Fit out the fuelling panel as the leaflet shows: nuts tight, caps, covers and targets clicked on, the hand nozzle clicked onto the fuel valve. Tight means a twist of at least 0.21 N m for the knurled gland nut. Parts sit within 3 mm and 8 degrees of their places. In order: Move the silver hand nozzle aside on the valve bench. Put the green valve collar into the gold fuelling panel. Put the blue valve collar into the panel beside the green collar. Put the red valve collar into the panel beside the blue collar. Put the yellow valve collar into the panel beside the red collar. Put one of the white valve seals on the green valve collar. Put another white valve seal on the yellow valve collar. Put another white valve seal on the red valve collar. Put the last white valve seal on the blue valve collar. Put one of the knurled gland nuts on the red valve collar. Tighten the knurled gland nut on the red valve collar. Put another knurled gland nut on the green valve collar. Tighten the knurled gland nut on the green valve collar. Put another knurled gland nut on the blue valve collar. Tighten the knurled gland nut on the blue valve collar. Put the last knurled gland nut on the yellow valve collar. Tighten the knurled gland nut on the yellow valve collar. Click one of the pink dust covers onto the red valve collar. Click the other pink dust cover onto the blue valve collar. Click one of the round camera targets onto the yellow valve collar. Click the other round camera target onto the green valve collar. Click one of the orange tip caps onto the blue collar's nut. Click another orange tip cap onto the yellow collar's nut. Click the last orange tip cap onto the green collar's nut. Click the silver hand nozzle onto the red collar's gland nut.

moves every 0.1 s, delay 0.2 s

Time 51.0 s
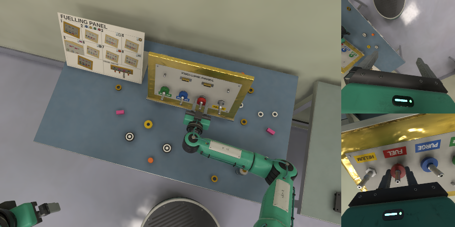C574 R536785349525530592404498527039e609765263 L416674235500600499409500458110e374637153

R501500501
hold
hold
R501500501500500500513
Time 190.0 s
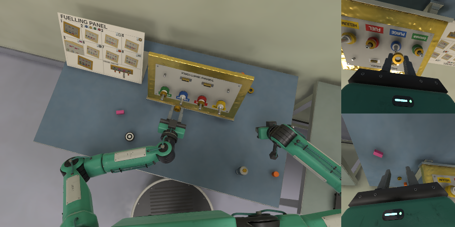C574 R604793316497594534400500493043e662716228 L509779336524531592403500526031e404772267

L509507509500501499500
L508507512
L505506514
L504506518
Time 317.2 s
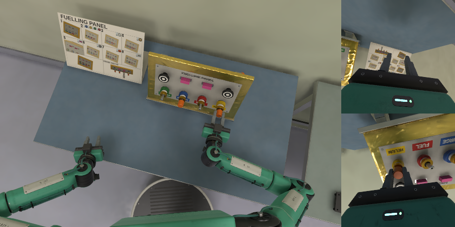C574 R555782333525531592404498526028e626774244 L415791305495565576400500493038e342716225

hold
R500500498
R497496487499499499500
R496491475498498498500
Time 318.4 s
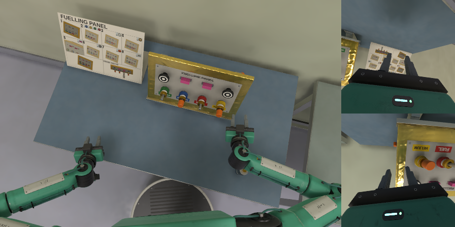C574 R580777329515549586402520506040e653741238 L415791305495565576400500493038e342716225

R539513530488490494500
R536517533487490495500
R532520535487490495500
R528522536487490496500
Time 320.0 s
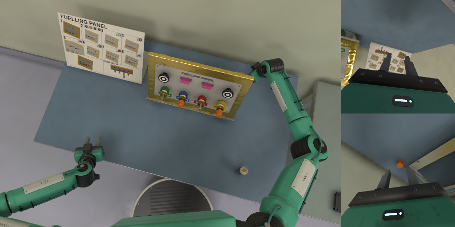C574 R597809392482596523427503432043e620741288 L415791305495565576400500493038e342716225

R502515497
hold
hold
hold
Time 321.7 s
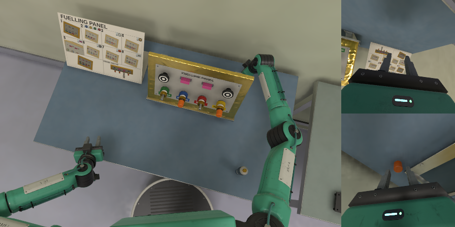C574 R594823396482597518429500430043e606744296 L415791306495565576400500493038e342716225

R501504498
hold
hold
R500499499500500500460
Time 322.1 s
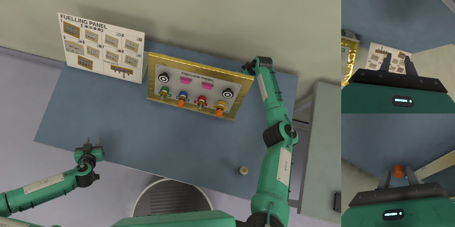C574 R594826396482597518429500430043e604745297 L415791305495565576400500493038e342716225

R500499499500499500460
R500498499500500500460
R500498498500500500500
hold
hold
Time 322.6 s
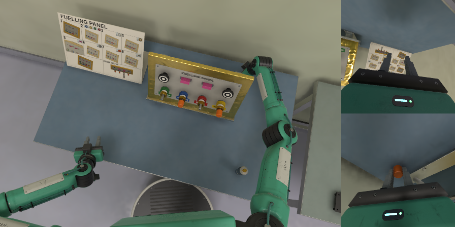C574 R594826397482597518429500429024e603745297 L415791305495565576400500493038e342716225

hold
hold
R500484499501501500500
R501470497503503500500e527492491
R507462485504504500500
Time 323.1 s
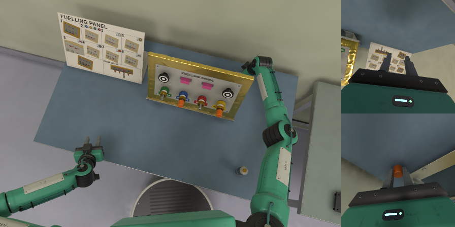C574 R594824397482597519429500430024e605745296 L415791305495565576400500493038e342716225

R511461472503504500500
R515463462502503500500
R515467458501502501500
R514470457501502501500
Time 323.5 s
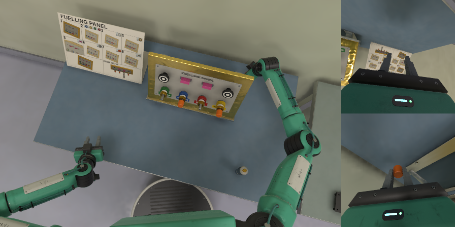C574 R598808387484596525425505434024e627741283 L415791305495565576400500493038e342716225

R511470457501503501500
R509469456501503501500
R506468455502503501500
R501468455503504501500e530474463
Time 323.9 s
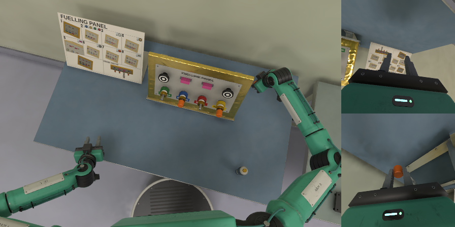C574 R603795369485595528422506437024e644734266 L415791305495565576400500493038e342716225

R496468457504505502500e526471466
R489468459505505502500e521474468
R482469461506506502500
R474471464507507502500
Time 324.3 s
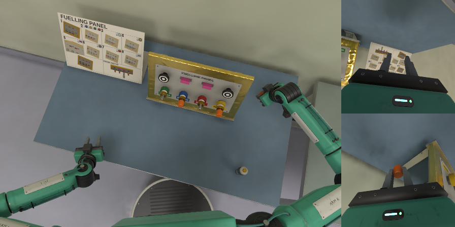C574 R601782350485593535418509443024e656722250 L415791305495565576400500493038e342716225

R467473469508508502500
R460477474509508502500
R455480480510508503500
R451483485510508503500
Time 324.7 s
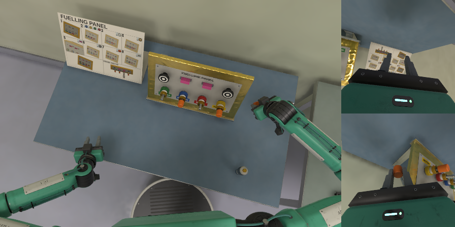C574 R588771337488587547412512454024e659717244 L415791305495565576400500493038e342716225

R450486489510508503500
R449489492511508502500
R447491492512508502500
R447493493512508503500e463544538
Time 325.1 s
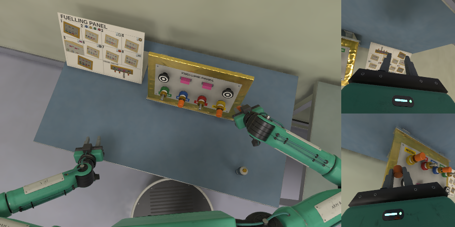C574 R567765332491579561407515467024e653728253 L415791305495565576400500493038e342716225

R447495494512508503500e456544539
R447497496513509503500e448546538
R448498497514509503500e442545533
R448501497515509503500e439542528
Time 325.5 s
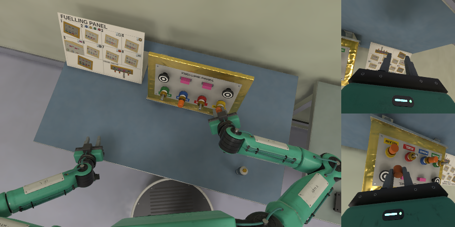C574 R544763330496566575403515482024e634748270 L415791305495565576400500493038e342716225

R449503498515509503500e437537522
R449505499516509503500e437532517
R450507499516509503500e439527512
R452510500517509502500e441523509
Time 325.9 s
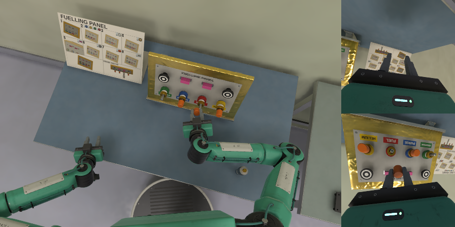C574 R522764330505549587401512499024e608764280 L415791305495565576400500493038e342716225

R453511501517508502500e443526498
R455513502517508503500e444533482
R457514503517508503500e445536469
R461515507517507503500e448533464
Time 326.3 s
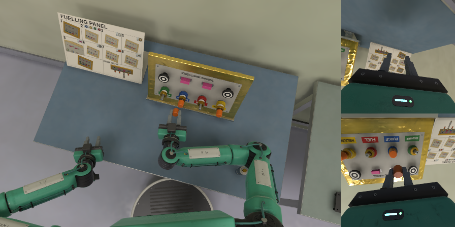C574 R501769331517527595401507515024e582776279 L415791305495565576400500493038e342716225

R469516512516506502500e457522472
R485514518512504502500
R500510522506502501500
R507504516
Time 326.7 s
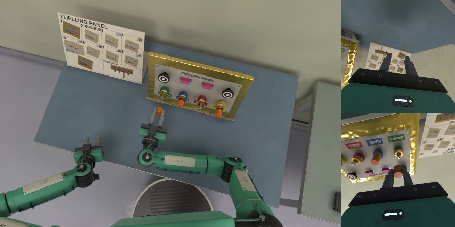C574 R487776336526506596403499526024e564786268 L415791305495565576400500493038e342716225

hold
R502499499
hold
R501500500
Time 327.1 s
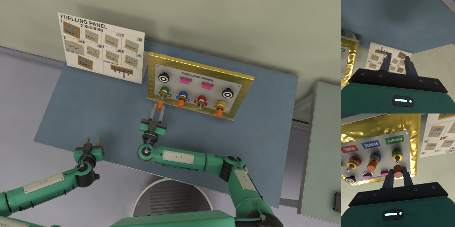C574 R489777340526505596404499526024e565785269 L415791305495565576400500493038e342716225

R502503505
R503506509500499501500
R504505510
R504503509
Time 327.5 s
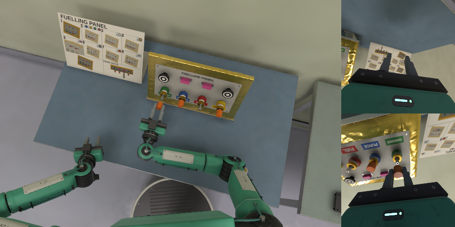C574 R489779342526505596403499526024e565785269 L415791305495565576400500493038e342716225

R504502508
R504502508
R504503510
R505504513
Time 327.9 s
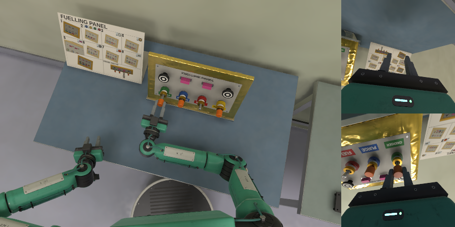C574 R490780346525505597403498526024e566784270 L415791305495565576400500493038e342716225

R505505515e501495507
R504505512e501496507
R504503508
hold
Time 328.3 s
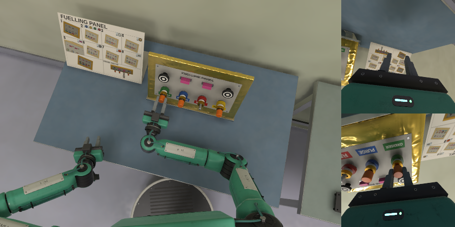C574 R491781350526505597403498526024e566783272 L415791305495564576400500493038e342716226

hold
hold
R502502504
R501501500
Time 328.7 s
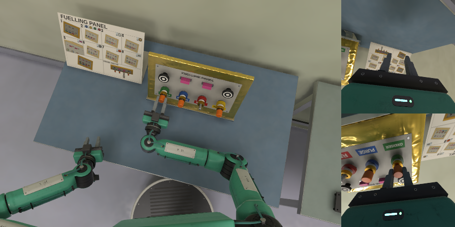C574 R491781350526505597403498526024e567783272 L415791305495564576400500493038e342717226

R500500497
R500499495
hold
hold
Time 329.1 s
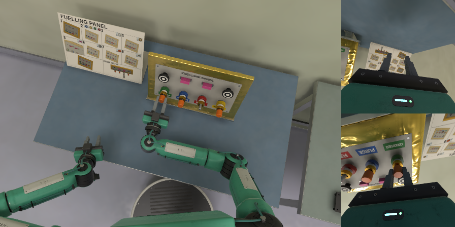C574 R491781350526505597403498526024e567783272 L415791306495565576400500493038e342717226

R500499495500500500513
hold
hold
R501499499
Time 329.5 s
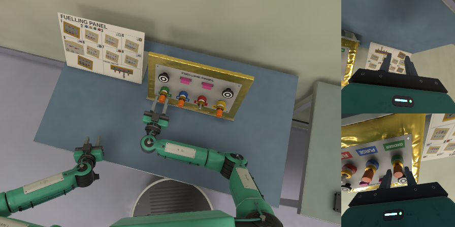C574 R491781349525506597403498526037e567784272 L415791305495565576400500493038e342716225

R501499498
R498495486499500500500
R495488475
R498474482499500498500e496498503
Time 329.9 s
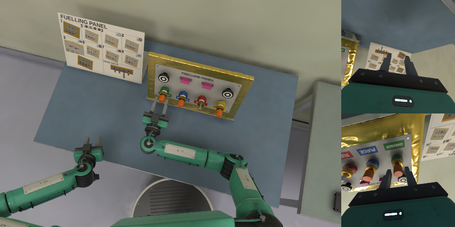C574 R490781347525506597403498526037e566784271 L415791305495565576400500493038e342716225

R504461498500501496500e498490514
R512455516501502495500e502485521
R519455525502502494500e507483523
R526456524502502494500e515483522
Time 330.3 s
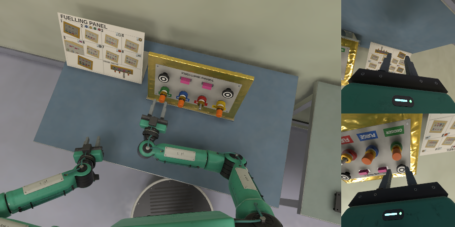C574 R491766345527505596404503527037e566781275 L415791305495565576400500493038e342716225

R533459519501502496500e521484518
R541466511498501497500e530487511
R547474504496500498500e537491504
R552485496494500500500e542495496
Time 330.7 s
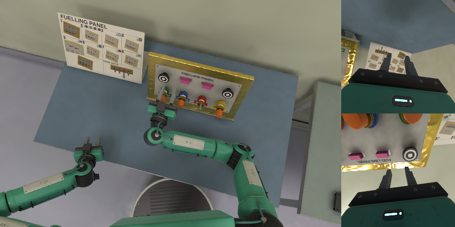C574 R504750354529503596405510529037e576775282 L415791305495565576400500493038e342716225

R554495490491500501500e544497489
R554505486488500502500e545498483
R553512484487499502500e546498478
R551518483485499503500e546497475
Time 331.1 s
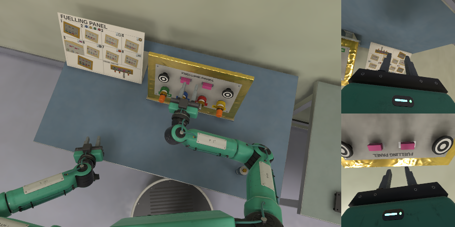C574 R527747351528516595404513526037e595773277 L415791305495565576400500493038e342716225

R550521482484499503500e546495472
R549524481483498503500e547491470
R548526481483498503500e548487468
R548526480483498504500e548482466
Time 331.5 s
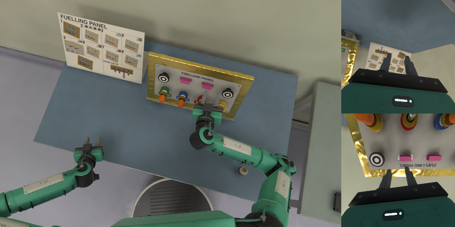C574 R548756343524538589403514520037e616771265 L415791305495565576400500493038e342716225

R547527479483497504500e549476464
R546528479482497504500
R546529479482497504500
R545529478482496504500
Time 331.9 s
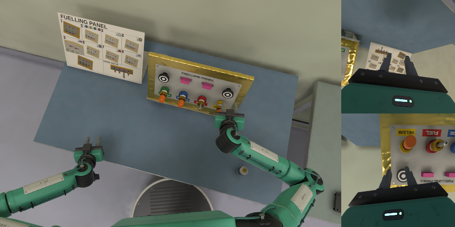C574 R567768335517561577402513512037e636761250 L415791305495565576400500493038e342716225

R545529478482496504500
R544529478482496504500
R544530477482495505500
R543529476482495505500
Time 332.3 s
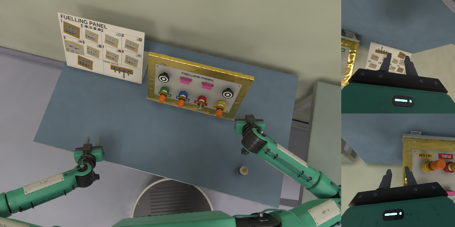C574 R586781326509580560400509503037e654740235 L415791305495565576400500493038e342716225

R540526478482495505500
R529519483485496504500
R518511489490497503500
R508505494495499501500
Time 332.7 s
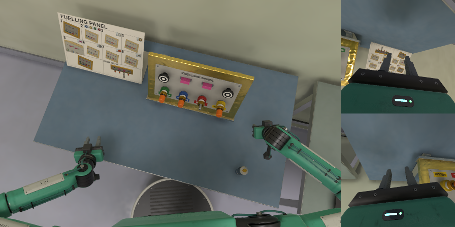C574 R602792317499592539400501494037e662716229 L415791305495565576400500493038e342716225

R502501497498500500500
hold
hold
hold
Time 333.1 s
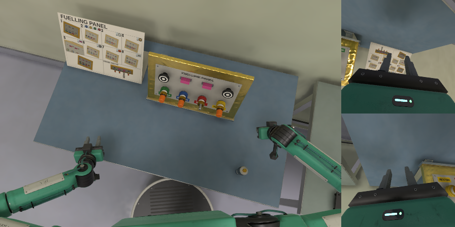C574 R604793316497594534400500493037e662714229 L415791305495565576400500493038e342716225

B494496500
B483488501
B472480501
B462474501
B454469502
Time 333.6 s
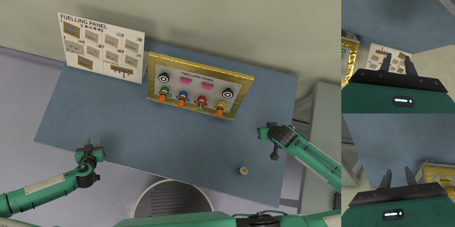C574 R607794313498594534400500493037e667714223 L417792302495565576400500493038e347716219

B451465503
B450464502
B452467502
B457471502
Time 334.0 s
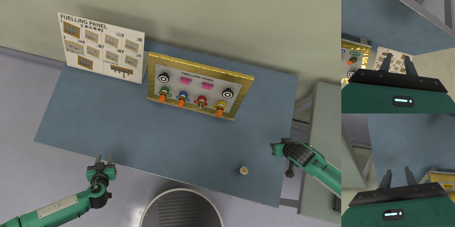C574 R622793294497594534400500492037e683714205 L433791281494564576400500492038e363716199

B465475501
B475482501
B487491501
hold
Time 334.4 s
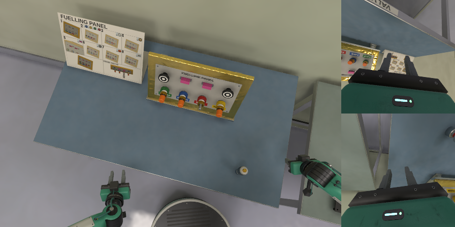C574 R635793278497594534400500492037e695715191 L446791265494564576400500492038e375716184

hold
hold
hold
hold
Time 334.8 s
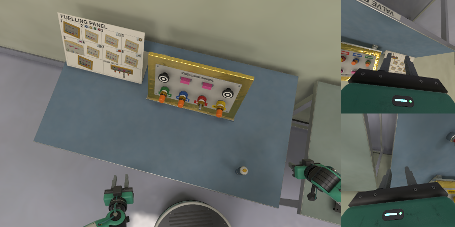C574 R636794277497594534400500492037e695715190 L447792264494565576400500492038e375716183

hold
hold
hold
hold
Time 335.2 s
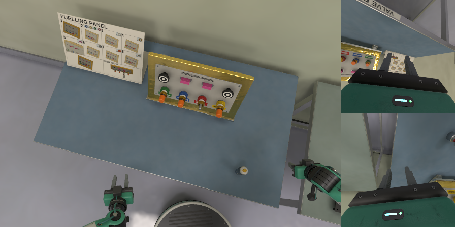C574 R636793277497594534400500492037e695714190 L447791263494565576400500492038e375716183

R498499498 L498498499
R487497493496500503500 L491491497
R472494489492499506500 L482484496
R457492487489498508500 L473477495
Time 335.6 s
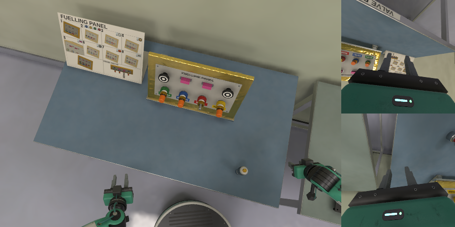C574 R635793277497594533400499492037e695716190 L446791264494565576400500492038e375715181

R447491488488498509509 L468473495
R443491493488496506500 L466472495
R443491499489494501511 L466471496
R445490499491492496500 L466471496
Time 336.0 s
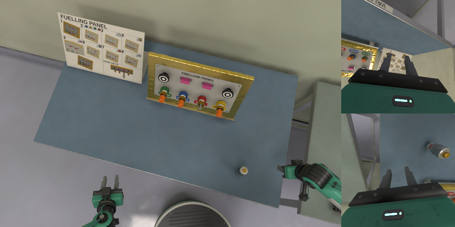C574 R616790272485597518401486490046e688737198 L435781262494565576400500492038e373704164

R447489497494491492500 L467473496
R449492493495491489500e455525556 L473477495501499500500
R454497492496492488500e461507555 L481483496
R473510494497495492500e480496534 L491491498
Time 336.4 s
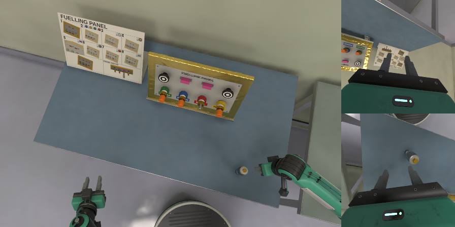C574 R593786271491599504402492480056e669754220 L420769261494565576400500492038e374696148

R492520497e495497510 L498496499
R502516498
hold
R502500499
